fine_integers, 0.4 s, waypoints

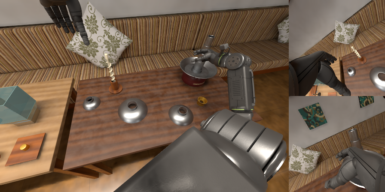R 404 -590 276, 77 45 -45, 50 -86 0, 70, tips 13 -2 105, 20 80 106, 5 81 106, -8 34 55, -18 33 50. L 470 -93 484, 0 0 -100, -100 0 0, 81, tips 13 10 103, 18 -89 104, 3 -90 105, -11 -90 102, -24 -88 86. Camera 114 -47 608, 52 -37 -77, -58 -81 0
40421,-58993,27576,-23749,-6464,-14735,6966,1281,-169,10462,1972,8041,10568,485,8072,10561,-849,3391,5531,-1822,3331,4964,46978,-9252,48362,22228,-22200,-48,8060,1266,1035,10330,1773,-8904,10425,334,-8954,10525,-1053,-9011,10210,-2365,-8791,8572

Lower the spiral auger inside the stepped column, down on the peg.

51513,-46820,30295,-19784,-10821,-13085,6981,1276,-222,10461,1966,8103,10556,481,8088,10561,-860,3393,5460,-1802,3334,4969,46979,-9247,48355,22227,-22203,-25,8060,1265,1035,10330,1773,-8904,10425,334,-8954,10525,-1053,-9011,10210,-2365,-8791,8572
